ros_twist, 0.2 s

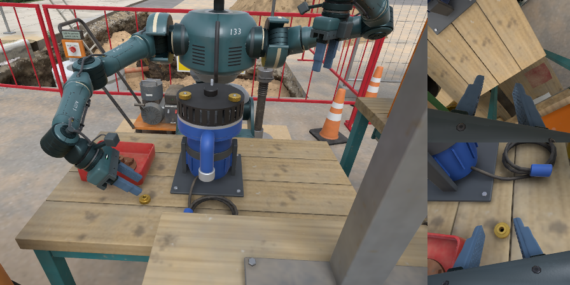R 573 -189 785, -18 67 -72, 97 26 0, 44. L 362 294 1052, 0 -1 -100, -67 75 -1, 44. Base. Camera 1110 24 1260, -85 -2 -53, -4 100 3

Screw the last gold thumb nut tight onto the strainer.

right_twist: {linear: {x: -0.011, y: 0.024, z: -0.106}, angular: {x: 0.00, y: 0.00, z: 0.00}}
right_gripper: {position: 0.044}
left_twist: {linear: {x: 0.000, y: 0.000, z: 0.000}, angular: {x: 0.00, y: 0.00, z: 0.00}}
left_gripper: {position: 0.044}
cmd_vel: {linear: {x: 0.000, y: 0.000}, angular: {z: 0.00}}
